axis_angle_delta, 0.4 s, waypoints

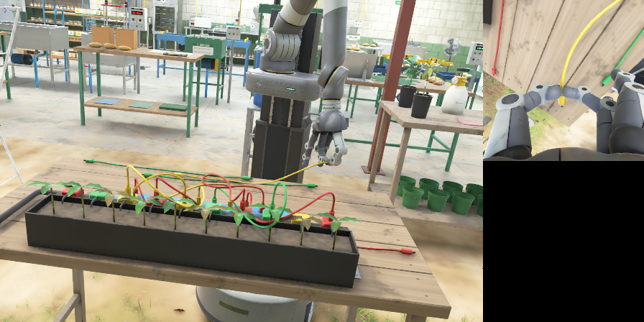R 361 310 129, 22 15 -96, -67 -69 -26, 0, tips 0 -15 158, 30 94 176, 0 8 160, -30 95 176. Base. Camera 1640 534 572, -87 -36 -34, -41 91 9

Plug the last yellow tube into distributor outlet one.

position: 10.4 -3.9 1.4; rotation: -0.34 -0.82 0.46 24.7; thumb: 0.0 0.9 -0.5; index: 0.0 0.0 0.0; middle: 0.0 -1.3 -0.7; ring: 0.0 0.1 0.0
base: 0.0 0.0 0.0
